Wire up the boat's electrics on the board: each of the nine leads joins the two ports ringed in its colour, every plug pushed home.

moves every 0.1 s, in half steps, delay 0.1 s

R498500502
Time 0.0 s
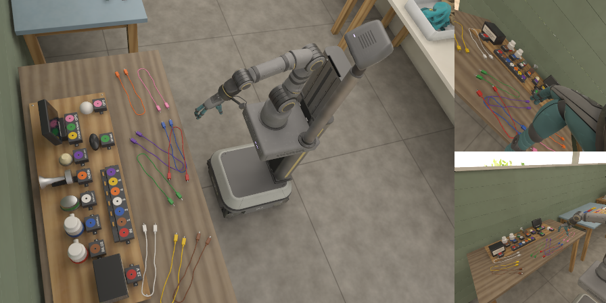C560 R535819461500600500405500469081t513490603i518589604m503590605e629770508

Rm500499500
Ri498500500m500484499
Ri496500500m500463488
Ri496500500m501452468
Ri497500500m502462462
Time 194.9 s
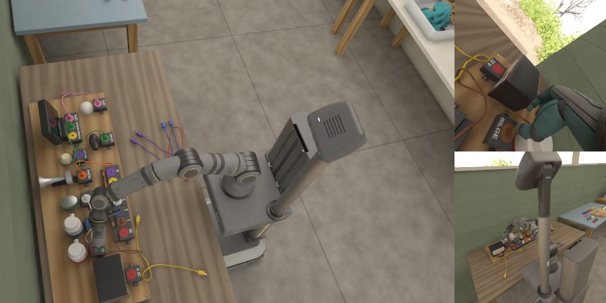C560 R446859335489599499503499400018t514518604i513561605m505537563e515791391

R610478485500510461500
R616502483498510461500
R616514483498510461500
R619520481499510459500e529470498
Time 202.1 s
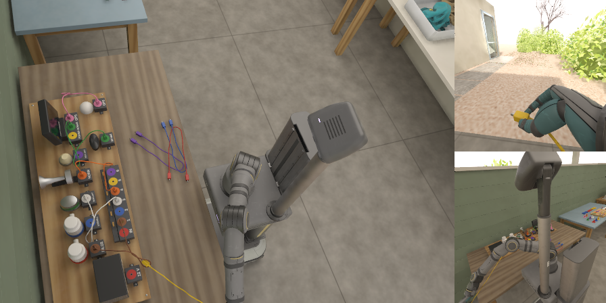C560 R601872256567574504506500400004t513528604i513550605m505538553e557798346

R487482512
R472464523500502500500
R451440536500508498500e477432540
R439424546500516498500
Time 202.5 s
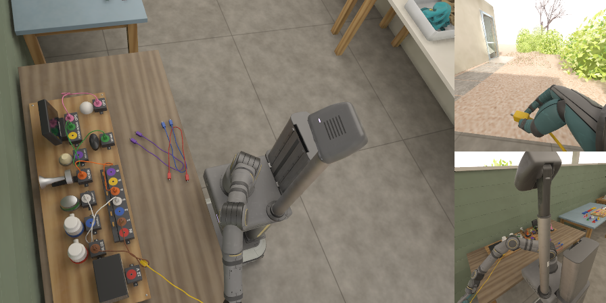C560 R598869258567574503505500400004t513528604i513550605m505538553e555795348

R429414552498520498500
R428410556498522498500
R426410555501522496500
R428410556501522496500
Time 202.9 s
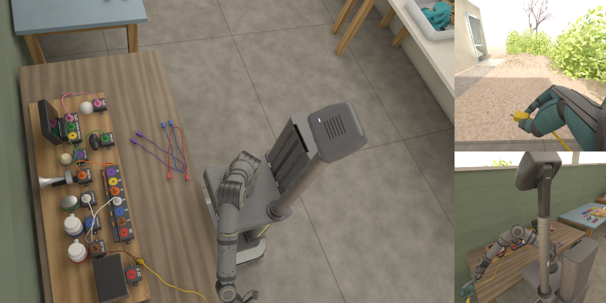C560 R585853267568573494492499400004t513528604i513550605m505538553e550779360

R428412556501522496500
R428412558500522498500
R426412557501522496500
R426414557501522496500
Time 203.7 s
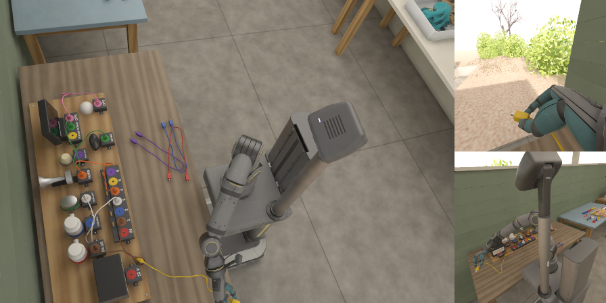C560 R559821287566571474463499407004t513528604i513550605m505538553e559758390

R419422560501520496500
R419424560499522496500
R421426562498522498500
R421428562498522498500
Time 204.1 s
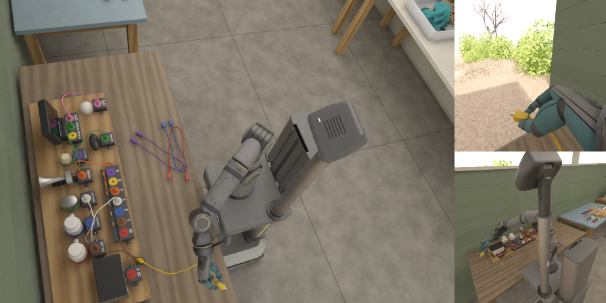C560 R544807298563569464451500413004t513528604i513550605m505538553e568755399

R419428562498522498500
R416430564498522498500
R416428564498522498500
R419430562498522498500
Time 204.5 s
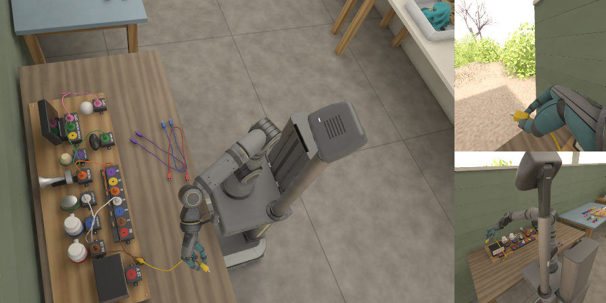C560 R529794309558568455439500421004t513528604i513550605m505538553e573754405

R422434559498520498500
R429438554498518498500
R439448546500514500500
R451460536
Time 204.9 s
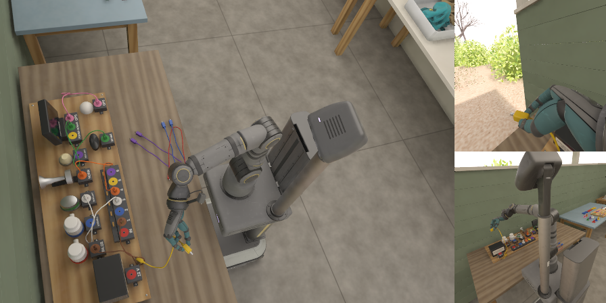C560 R515781319552567447429500429004t513528604i513550605m505538553e574754406

R471476522500502500500
hold
hold
R498500502
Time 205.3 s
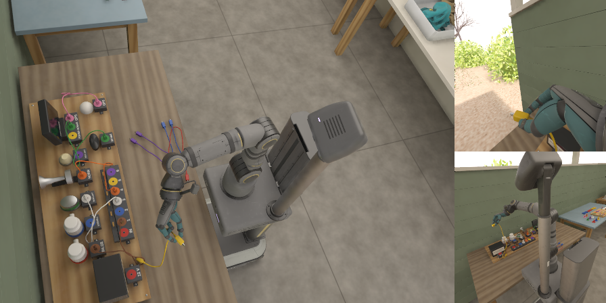C560 R510777323551567446428500431004t513528604i513550605m505538553e572754405

hold
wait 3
R496486501
R491470504
R486450507500502498500
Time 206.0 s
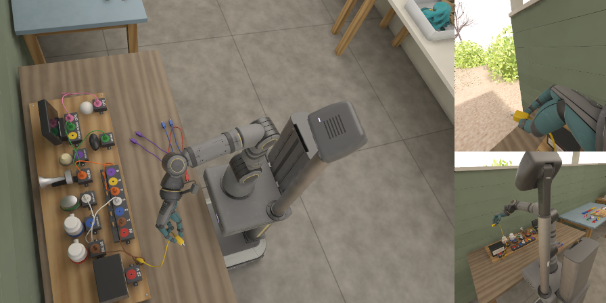C560 R510776323551567446428500431004t513528604i513550605m505538553e571754405

R484438509498506498500
R481430510497508497500
R481426510497510497500
R481426510497510497500
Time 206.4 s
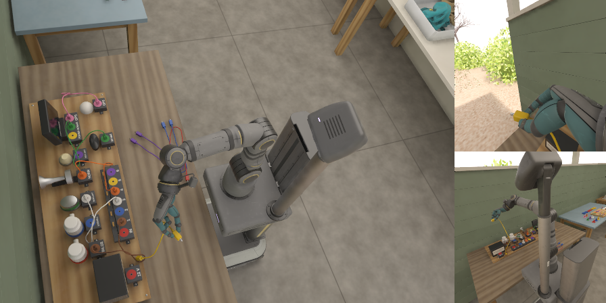C560 R507766324550566444426500433004t513528604i513550605m505538553e570754405

R481428510497510497500
R481428510495510497500
R481428510495508497500
R481430510497508497500
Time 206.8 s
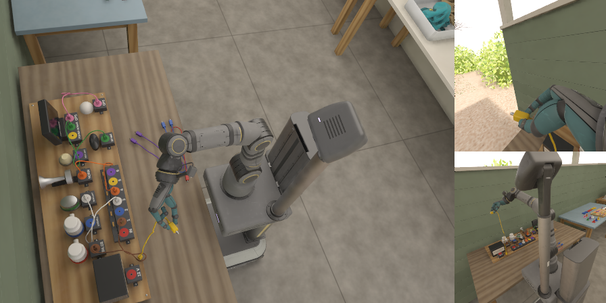C560 R504753326548564440422500438004t513528604i513550605m505538553e566755403

R481436510497508497500
R486446509
R489458506
R493474505
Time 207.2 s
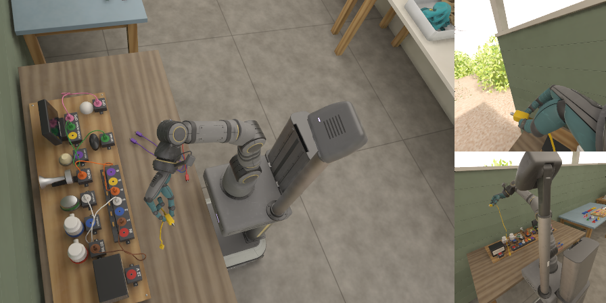C560 R501741327546562436419500442004t513528604i513550605m505538553e560756401

hold
hold
hold
R498500500
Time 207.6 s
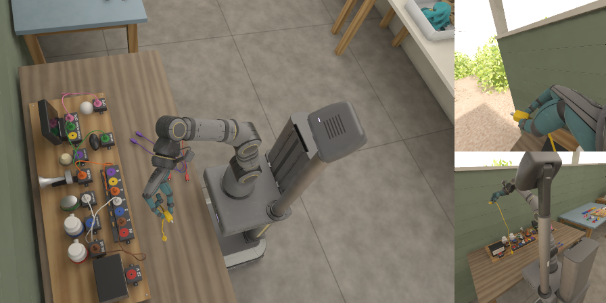C560 R500737328546562436419500442004t513528604i513550605m505538553e557756400

hold
hold
hold
hold
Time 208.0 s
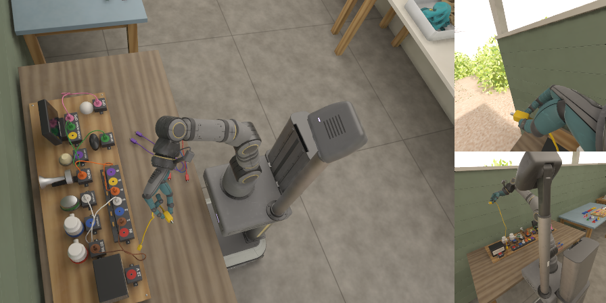C560 R500737328546562436419500442004t513528604i513550605m505538553e557756400

hold
hold
hold
hold
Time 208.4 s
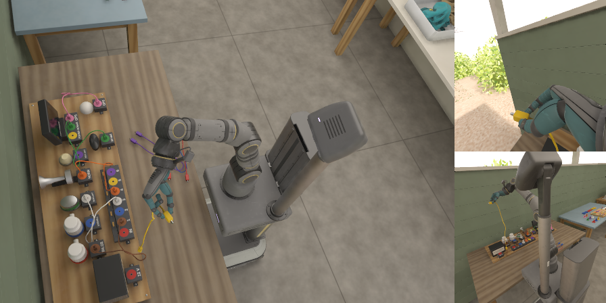C560 R500737328546562436419500442004t513528604i513550605m505538553e557756400

hold
hold
hold
hold
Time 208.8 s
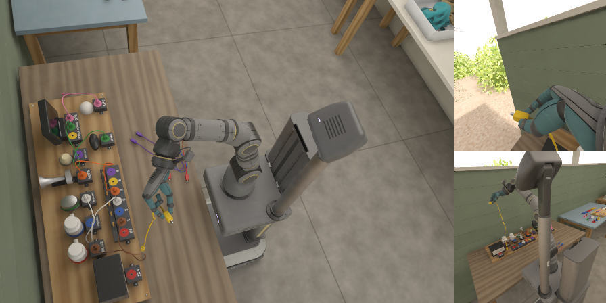C560 R500737328546562436419500442004t513528604i513550605m505538553e557756400

hold
hold
hold
hold
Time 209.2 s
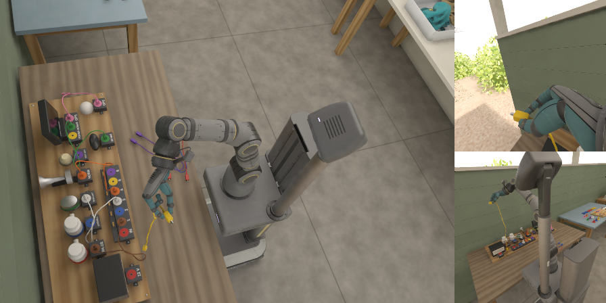C560 R500737328546562436419500442004t513528604i513550605m505538553e557756400

hold
hold
hold
hold
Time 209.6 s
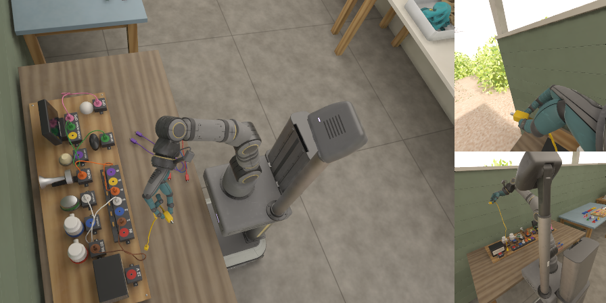C560 R500737328546562436419500442004t513528604i513550605m505538553e557756400

hold
hold
hold
hold
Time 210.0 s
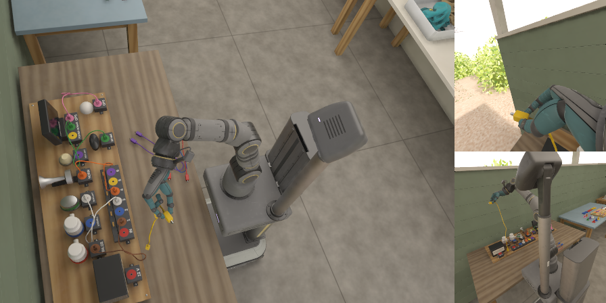C560 R500737328546562436419500442004t513528604i513550605m505538553e557756400

hold
hold
hold
hold
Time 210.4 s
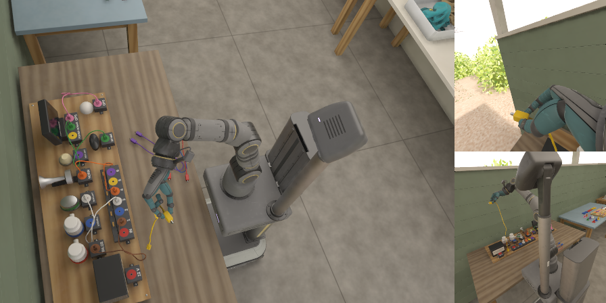C560 R500737328546562436419500442004t513528604i513550605m505538553e557756400

hold
hold
hold
hold
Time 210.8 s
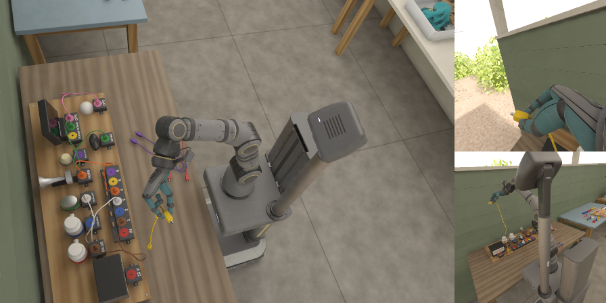C560 R500737328546562436419500442004t513528604i513550605m505538553e557756400

hold
hold
hold
hold
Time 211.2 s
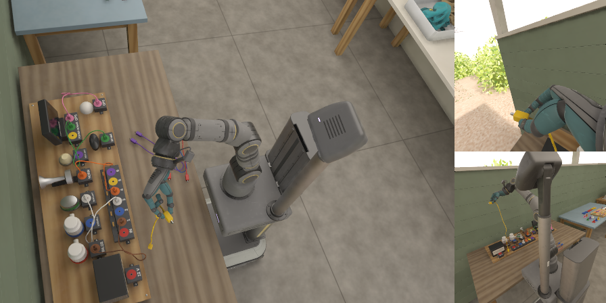C560 R500737328546562436419500442004t513528604i513550605m505538553e557756400

hold
hold
hold
hold
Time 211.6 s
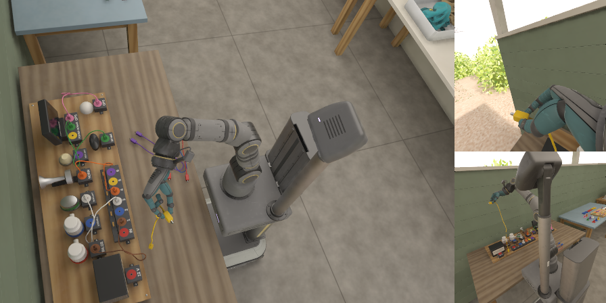C560 R500737328546562436419500442004t513528604i513550605m505538553e557756400

hold
hold
hold
hold
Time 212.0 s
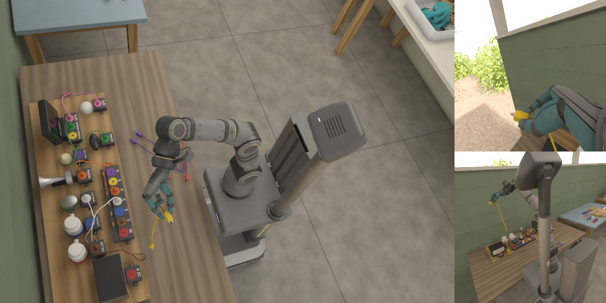C560 R500737328546562436419500442004t513528604i513550605m505538553e557756400

hold
R514512511502498500500
R532528523503496503500
R553546540510490508500
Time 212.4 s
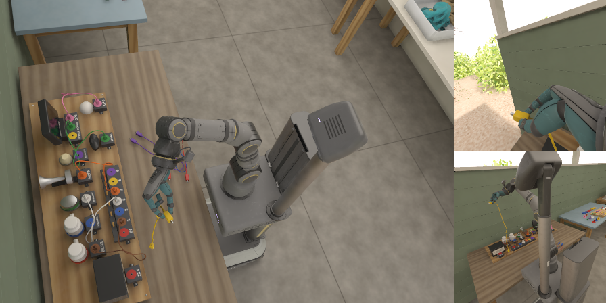C560 R501739329546562437419500441004t513528604i513550605m505538553e561755402

R562562555519482514500
R552574569524476520500
R536578580526472522500
R513576589524472522500
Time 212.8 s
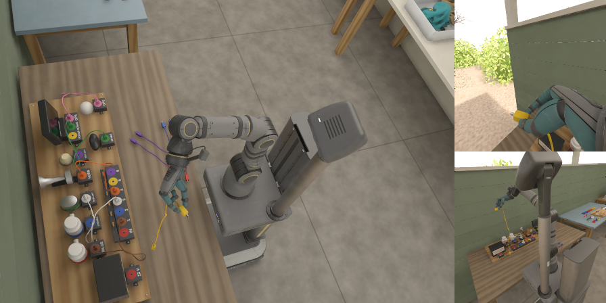C560 R512751339546573449426500432004t513528604i513550605m505538553e575754407

R496574593523472524500
R481572594523472526500
R473572594521472525500
R467570593521474527500
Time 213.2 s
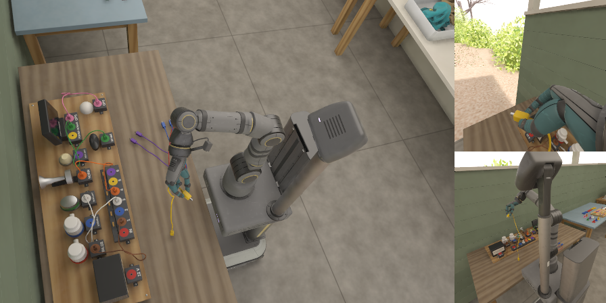C560 R512764355542584466438500422004t513528604i513550605m505538553e577755409

R465572593519474527500
R464574590518474529500
R464576588516472528500
R463578586516472530500
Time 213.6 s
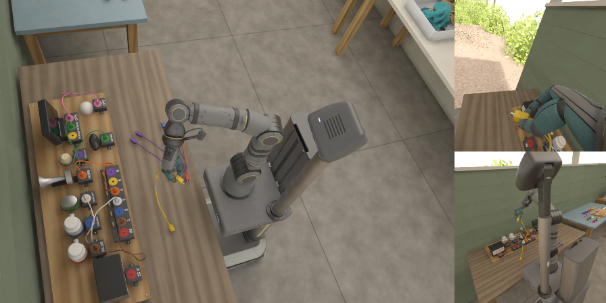C560 R506778372531594483452500412004t513528604i513550605m505538553e577755409

R461580586514472530500
R461580584514474532500
R462582582512474531500
R462584582509474533500
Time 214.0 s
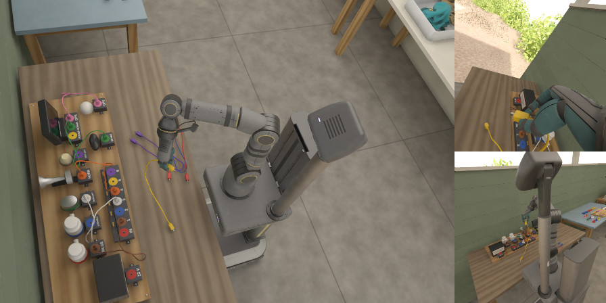C560 R498793389514599495468500405004t513528604i513550605m505538553e574754409

R460586579509472533500
R458586579507472532500
R457586576507472534500
R450586571505474534500
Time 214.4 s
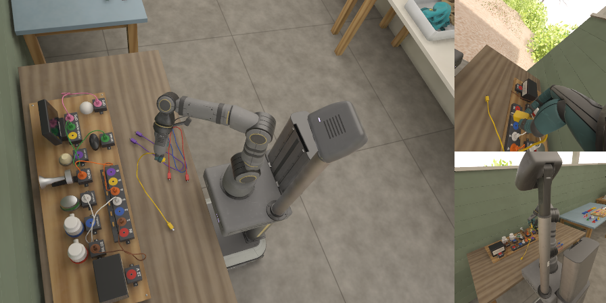C560 R491809404494600501485500401004t513528604i513550605m505538553e569754409

R442588561503474533500
R429588544501474533500
R419588525501472535500
R412582501499472534500
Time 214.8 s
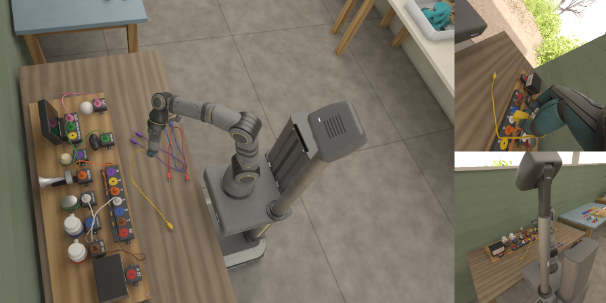C560 R478827416471596498504500400004t513528604i513550605m505538553e551758409

R407576484497474534500
R406574471495474534500
R411574468495474534500
R430568472494478527500
